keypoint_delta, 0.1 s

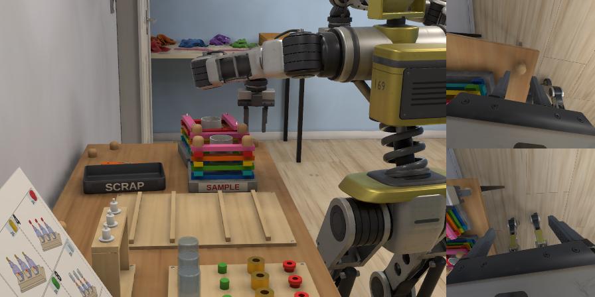R 335 266 1762, 0 100 0, 97 0 25, 110. L 103 458 1808, 0 100 0, 100 0 1, 42. Base. Camera 509, 0 28 96, 100 -1 0

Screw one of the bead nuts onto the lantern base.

R500500500 L499503501501500501501500501 B500500500
